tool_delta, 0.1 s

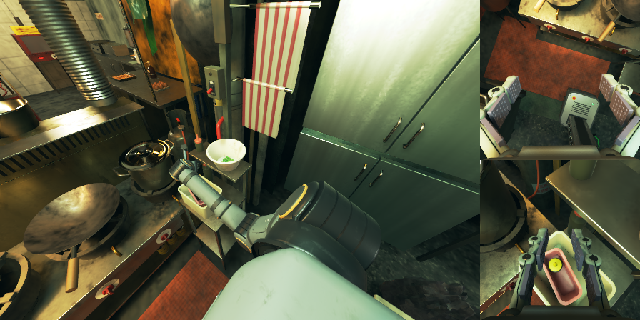R -241 570 571, -13 65 75, 99 0 17, 34. L -505 278 -134, -41 90 13, 32 2 95, 106. Camera 823, 0 68 73, 100 0 0

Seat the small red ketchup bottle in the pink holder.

R571509468506498495500 L500500500500500500500
